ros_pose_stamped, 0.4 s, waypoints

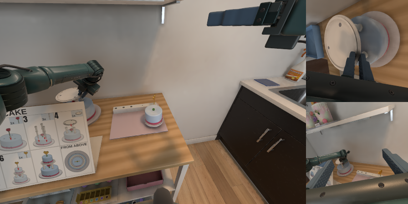R 421 -130 521, 71 70 -7, 70 -71 -4, 110. L 632 437 177, 11 64 -76, -11 -75 -65, 11. Base. Camera 116 6 528, 80 6 -59, 7 -100 0
right_pose: {position: {x: 0.4209, y: -0.1298, z: 0.5211}, orientation: {x: -0.681, y: -0.267, z: -0.625, w: 0.272}}
right_gripper: {position: 0.1100}
left_pose: {position: {x: 0.6325, y: 0.4368, z: 0.1770}, orientation: {x: -0.935, y: 0.071, z: -0.034, w: 0.345}}
left_gripper: {position: 0.0105}
base: {forward: 0.0000, left: 0.0000, turn_left: 0.000}

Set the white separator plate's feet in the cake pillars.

right_pose: {position: {x: 0.4210, y: -0.1299, z: 0.5210}, orientation: {x: -0.681, y: -0.267, z: -0.625, w: 0.272}}
left_pose: {position: {x: 0.6324, y: 0.4366, z: 0.1760}, orientation: {x: -0.935, y: 0.071, z: -0.034, w: 0.345}}
left_gripper: {position: 0.0215}
base: {forward: -0.0001, left: -0.0002, turn_left: 0.000}
